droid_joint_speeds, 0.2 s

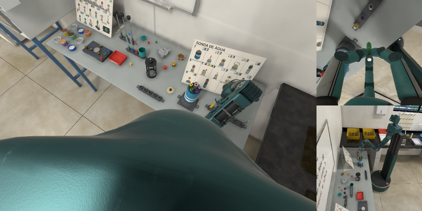R joints 36 21 106 19 -91 155, 459 -236 1043, 0 -1 -100, -100 9 0, 7, tips 0 -11 151, 10 6 152, -11 6 152. Torso joints 818. Base. Head 15 67. Camera 87 14 1688, 38 10 -92, 25 -97 0

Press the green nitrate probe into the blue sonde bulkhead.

[-0.45, 0.05, 0.36, -0.03, -0.36, 0.20, 0.86, 0.000, 0.000, 0.000, 0.000, 0.000, 0.000, 0.000, 0.000, 0.000, 0.000, 0.000, 0.000, 0.00, 0.00, 0.00]
